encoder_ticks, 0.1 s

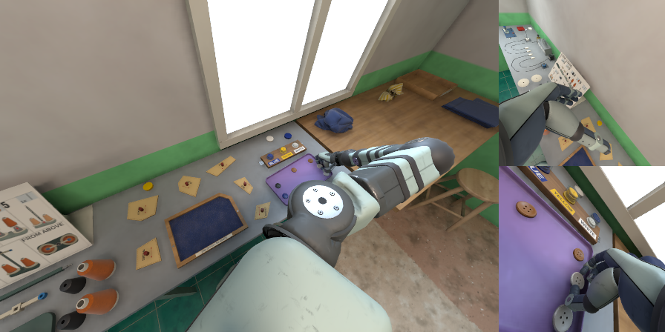R joints 79 118 43 82 -3 -9 -84, 145 -677 10, 0 0 -100, 86 -51 0, 14, tips 14 19 91, 15 55 92, 6 37 62, -8 34 55. L joints 166 29 70 90 79 -29 53, 467 123 626, 48 -68 -56, -56 -73 40, 81, tips 13 10 103, 18 -89 104, 3 -89 105, -11 -90 102. Torso joints 783. Base. Head -50 54. Camera 98 -59 706, 38 -45 -81, -77 -64 0
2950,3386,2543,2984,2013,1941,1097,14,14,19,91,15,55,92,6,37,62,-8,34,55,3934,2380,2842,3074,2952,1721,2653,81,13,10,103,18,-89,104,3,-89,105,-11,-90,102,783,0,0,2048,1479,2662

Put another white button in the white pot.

2892,3401,2635,3020,2057,1954,1111,0,14,23,89,15,49,89,5,37,59,-8,34,52,3934,2381,2842,3074,2952,1721,2653,81,13,10,103,18,-89,104,3,-89,105,-11,-90,102,783,0,0,2048,1479,2662
